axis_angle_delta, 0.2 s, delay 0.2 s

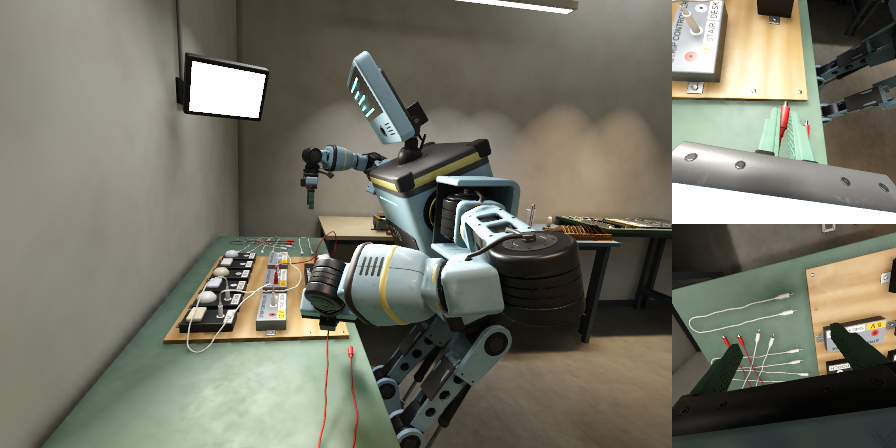R 353 -506 219, 0 0 -100, 0 100 0, 110. L 352 249 73, -14 -69 -71, -98 21 -2, 11. Base. Camera 454 924 443, -15 -97 -21, -99 14 5

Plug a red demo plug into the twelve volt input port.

right position: 0.0 0.0 -0.1; rotation: 0.62 0.77 0.11 0.1
left position: 2.4 -2.5 5.9; rotation: 0.84 -0.26 -0.48 24.5; gripper: 0.0
base: 0.0 0.0 0.0
